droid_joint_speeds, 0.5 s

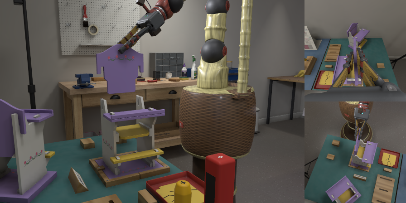R joints -41 -6 19 119 90 -17 106, 537 338 427, 73 25 -63, 31 -95 -1, 8. Torso joints 265. Camera 639 1286 419, -21 -96 -19, -98 22 0

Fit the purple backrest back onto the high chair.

[-0.01, -0.08, 0.38, -0.12, -0.43, -0.09, 0.52, 1.00, 0.000]
